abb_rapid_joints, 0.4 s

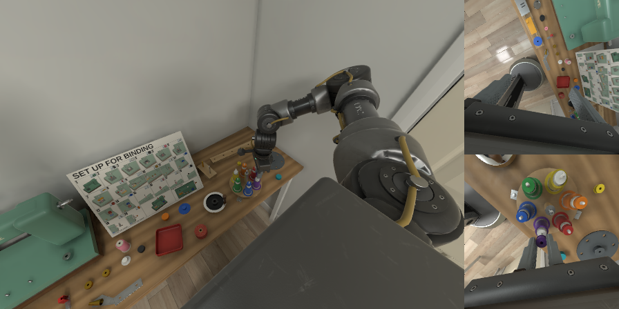R joints 90 63 -121 112 -61 -11 -104, 401 -437 121, 0 0 -100, 86 -51 0, 19. L joints 150 40 -122 131 -69 39 -133, 380 280 482, 0 0 -100, 78 -62 0, 110. Torso joints 813. Base. Camera 112 -50 748, 53 -43 -73, -63 -78 0
T_ROB_R: MoveAbsJ [89.8,63.4,-120.5,111.8,-61.1,-10.8,-103.6], vmax, fine, tool0;
T_ROB_R: g_MoveTo 18.9;
T_ROB_L: MoveAbsJ [150.3,40.4,-122.4,131.3,-68.7,39.4,-133.0], vmax, fine, tool0;
T_ROB_L: g_MoveTo 110.0;
Set_torso [812.9];
Set_base [0.0,0.0,0.0];

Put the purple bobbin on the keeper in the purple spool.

T_ROB_R: MoveAbsJ [88.3,62.9,-120.6,110.7,-59.7,-11.4,-104.3], vmax, fine, tool0;
T_ROB_R: g_MoveTo 9.9;
